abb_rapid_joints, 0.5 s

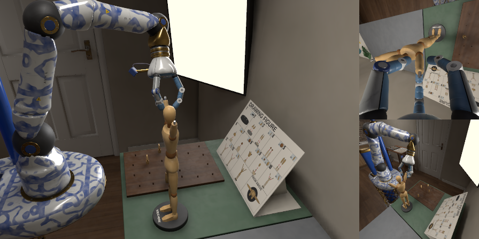R joints -1 12 22 95 -30 87 -26, 456 27 427, -1 -47 -88, 58 72 -38, 39, tips 0 -28 147, 24 14 147, -24 14 146. Torso joints 588. Base. Camera 334 -773 828, 18 85 -49, 98 -21 -2
MoveAbsJ [-1.5,11.9,21.8,94.5,-29.8,87.2,-26.2], vmax, fine, tool0;
g_MoveTo 39.1;
Set_thumb [0.0,-27.6,146.5];
Set_index [24.0,13.6,146.7];
Set_middle [-23.6,14.0,146.3];
Set_torso [588.3];
Set_base [0.0,0.0,0.0];

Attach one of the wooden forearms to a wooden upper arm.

MoveAbsJ [-5.8,12.6,23.5,77.6,-29.9,104.1,-29.1], vmax, fine, tool0;
g_MoveTo 40.3;
Set_thumb [0.0,-28.1,146.5];
Set_index [24.4,13.6,146.9];
Set_middle [-23.8,14.3,146.4];
Set_base [0.0,-0.2,0.0];
